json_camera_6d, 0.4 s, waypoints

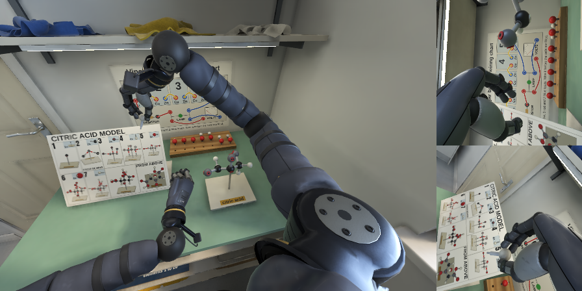R -231 -92 441, -18 63 75, -93 -36 9, 15, tips 15 31 124, 23 60 125, 6 61 125, -10 42 58, -22 41 52. L -157 132 551, -55 -21 81, -59 78 -20, 33, tips 15 -23 124, 24 -71 125, 6 -71 125, -10 -40 66, -21 -39 60. Base. Head -42 38. Camera 584, 0 -78 -62
{"right": {"position": [-0.231, -0.092, 0.441], "rotation": [-0.328, 0.683, -0.653, -0.928, -0.363, 0.086], "gripper": 0.015, "thumb": [0.015, 0.031, 0.124], "index": [0.023, 0.060, 0.125], "middle": [0.006, 0.061, 0.125], "ring": [-0.010, 0.042, 0.058], "little": [-0.022, 0.041, 0.052]}, "left": {"position": [-0.157, 0.132, 0.551], "rotation": [0.590, 0.588, 0.553, -0.588, 0.783, -0.203], "gripper": 0.033, "thumb": [0.015, -0.023, 0.124], "index": [0.024, -0.071, 0.125], "middle": [0.006, -0.071, 0.125], "ring": [-0.010, -0.040, 0.066], "little": [-0.021, -0.039, 0.060]}, "base": [0.000, 0.000, 0.000], "head": [-0.732, 0.669]}

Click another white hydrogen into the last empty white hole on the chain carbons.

{"right": {"position": [-0.285, -0.026, 0.475], "rotation": [-0.350, 0.782, -0.515, -0.928, -0.364, 0.078], "gripper": 0.000, "thumb": [0.015, 0.037, 0.123], "index": [0.024, 0.058, 0.125], "middle": [0.006, 0.056, 0.123], "ring": [-0.010, 0.042, 0.058], "little": [-0.021, 0.041, 0.053]}, "left": {"position": [-0.188, 0.098, 0.535], "rotation": [0.136, 0.715, 0.685, -0.614, 0.604, -0.508], "gripper": 0.034, "thumb": [0.015, -0.023, 0.124], "index": [0.024, -0.071, 0.125], "middle": [0.006, -0.071, 0.125], "ring": [-0.010, -0.040, 0.066], "little": [-0.021, -0.039, 0.060]}, "base": [0.000, 0.000, 0.000], "head": [-0.730, 0.669]}
